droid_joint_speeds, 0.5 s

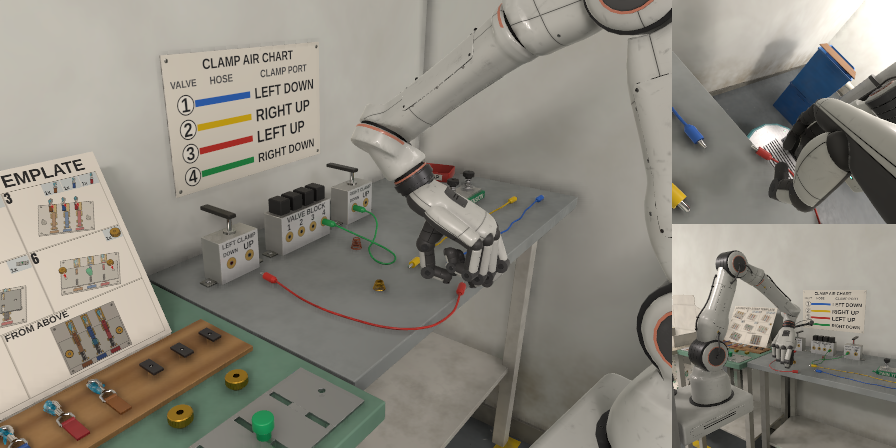R joints 0 15 112 -50 106 125, 433 -83 28, 0 0 -100, -89 -46 0, 12, tips 24 43 154, 25 91 157, 9 62 105, -14 57 94, -30 55 85. Torso joints 430. Base. Camera -45 627 479, 69 -62 -38, -67 -74 0

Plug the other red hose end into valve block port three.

[0.06, 0.13, -0.01, 0.05, -0.18, 0.07, 0.91, 0.000, 0.000, 0.000, 0.000, 0.000, 0.000, 0.000, 0.000, 0.000, 0.000, 0.000, 0.000, 0.000, 0.000, 0.000, 0.000, 0.000, 0.000, 0.000]
